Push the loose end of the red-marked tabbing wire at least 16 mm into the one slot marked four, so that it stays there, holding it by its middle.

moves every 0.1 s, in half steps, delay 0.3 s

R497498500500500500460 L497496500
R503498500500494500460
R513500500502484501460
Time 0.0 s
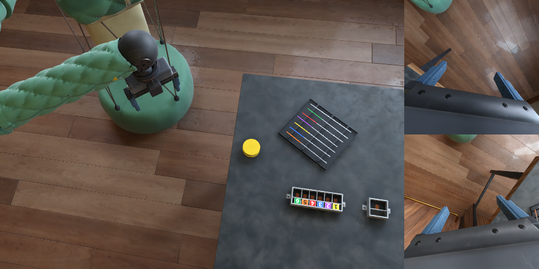C567 R453716373500600500588500548110e333676336 L561723485500600500588500548110e553700607

R528504498503468503460
R545508494505450504460
R555510491506438505460
R559512492506434505473
R560512491503432505500e580506508
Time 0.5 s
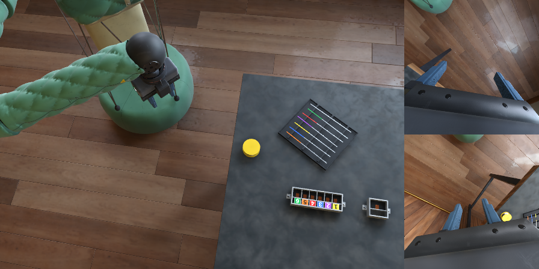C567 R458717372498600502577501563036e337677336 L561723485500600500588500548110e553700607

R563512491502430507500e587502512
R565510492501430508500e588494514
R565514492501432508500e584462519
R563510491499432507500e580464521
R564510489499430507500e587482524
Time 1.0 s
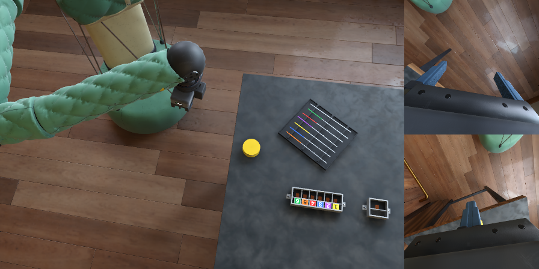C567 R475721369489599503524500597000e356679338 L561723485500600500588500548110e553700607

R564512489498430506500
R564512489495430506500
R566510491495430506500
R567510492493432505500
R567512492493432505500e571494531
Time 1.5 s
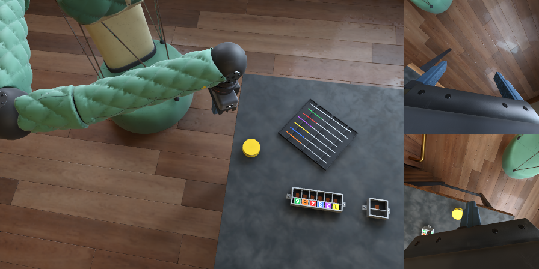C567 R494726366483598493459500591000e377673343 L561723485500600500588500548110e553700607

R567510492492430503500e563492530
R569510493490428502500e559498529
R568512495490432502500e555504528
R569512493492430501500e550502527
R570512494491430498500e541516522
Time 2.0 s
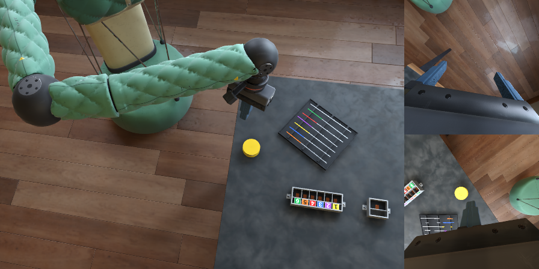C567 R513729363487596477411500546000e395671350 L561723485500600500588500548110e553700607

R569510493490432497500e537532518
R569512496490430497500
R569512496491430495500
R568510497491432495500
R559508498494438495500
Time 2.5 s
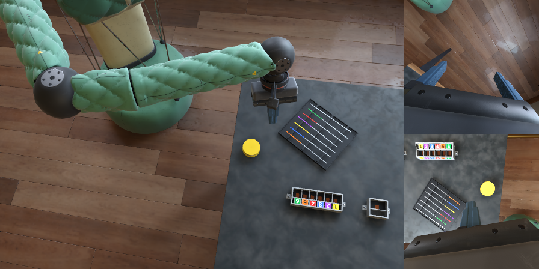C567 R533734361506594466402499482000e405672355 L561723485500600500588500548110e553700607

R548506499495448493500e518522510
R537504500497462495500
R523502501498476496500
R510500501498486496500
hold
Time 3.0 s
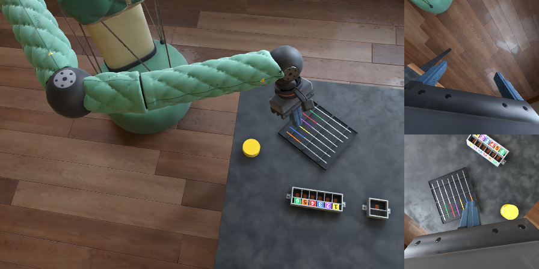C567 R550737360527591469426499432000e409677358 L561723485500600500588500548110e553700607

R499496502
hold
hold
hold
hold
R494492500
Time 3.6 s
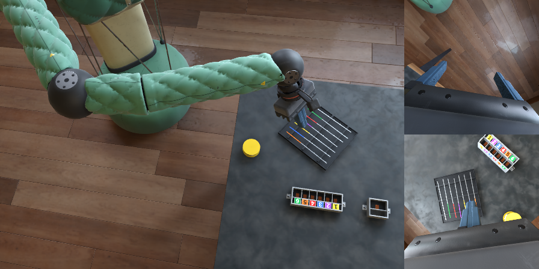C567 R553738360531590471432500426000e410678358 L561723485500600500588500548110e553700607

R493492502
hold
hold
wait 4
R503502503498500499510
R513508506495500493509
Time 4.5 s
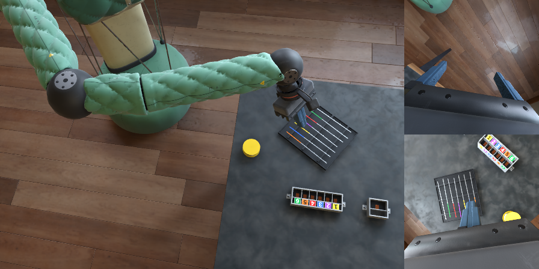C567 R552737360531590471432500426000e409678358 L561723485500600500588500548110e553700607

R526518509489500488500
R536528510486500483500
R546536513483500480500
R551540514480500477500
R551538517480500477500
R545536515481500479500e542532534
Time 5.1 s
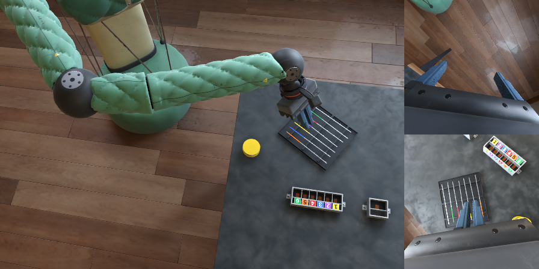C567 R558742362538586465432500426008e412681359 L561723485500600500588500548110e553700607

R536528513484500481500
R528518508487500484500
R518512507491500489500
R510508506495500493500
hold
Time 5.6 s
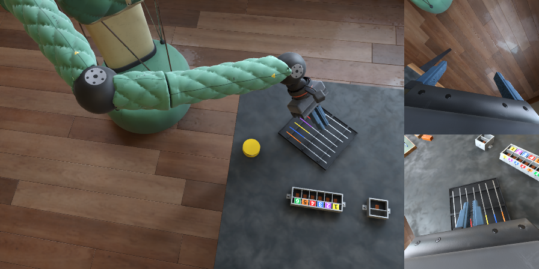C567 R571752365552571453432500426008e420687366 L561723485500600500588500548110e553700607

hold
R497496500
hold
hold
hold
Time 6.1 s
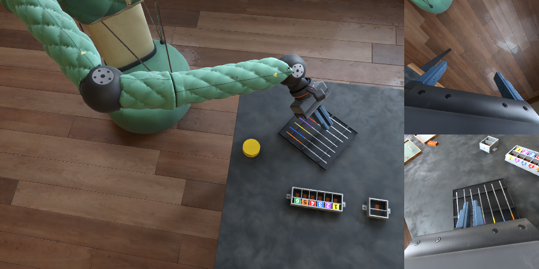C567 R575755366556565449432501426008e422690367 L561723485500600500588500548110e553700607

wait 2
R497502500497500500500
R497510500
R497514500
R497514500
R497510500
R497506500
hold
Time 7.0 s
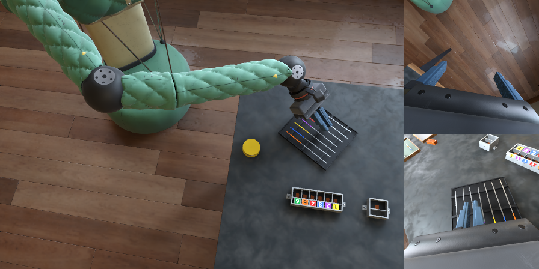C567 R575758366556564448432500426008e423692368 L561723485500600500588500548110e553700607

R497498503
R497496503500500500497
hold
R497496500
hold
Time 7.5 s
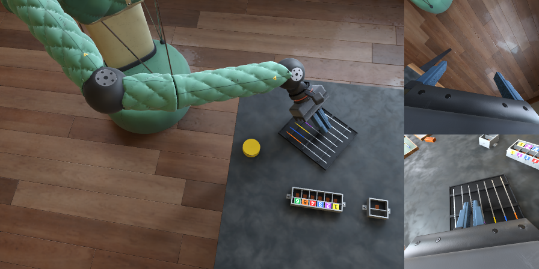C567 R575760366556564448432500426008e423693368 L561723485500600500588500548110e553700607

hold
hold
R497486500
R497474500
R494464495501506498500
R491462489501516498500
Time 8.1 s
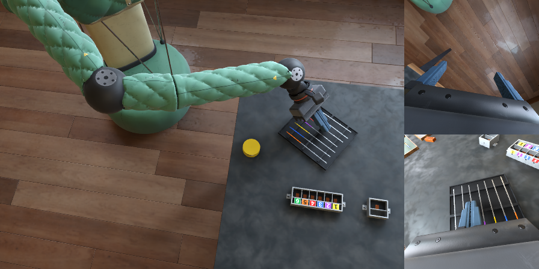C567 R575760366556564448432499426001e423693368 L561723485500600500588500548110e553700607

R485474477498530499500
R483490467500542497500
R480498462501548498500
R477500459501554498500
R477500459500554497500e552518553
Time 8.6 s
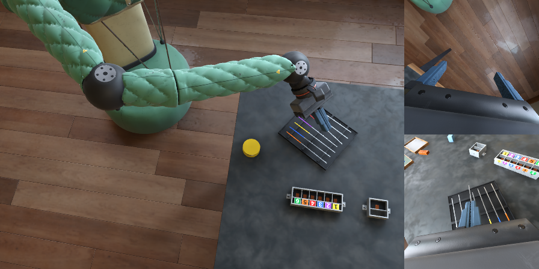C567 R573753362548564440421500438001e424690369 L561723485500600500588500548110e553700607

R476500461500554497500e556518558
R476498461500552497500
R479498466500548497500
R481500473498538499500
R484498479500532500500
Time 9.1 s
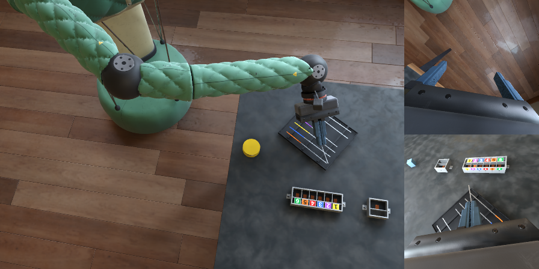C567 R568754351515564425401503483001e434693378 L561723485500600500588500548110e553700606

R487496484500522500500
R491496492498514499500
R493498496
hold
hold
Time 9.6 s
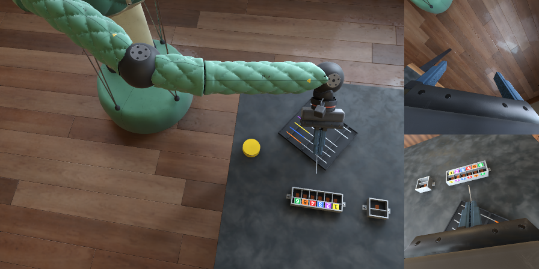C567 R564754344492564424401504513001e442696388 L561723485500600500588500548110e553700606

hold
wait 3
R497496497504500498500
R497496495508500499500
R493494489514500499500
R493494484518500497500
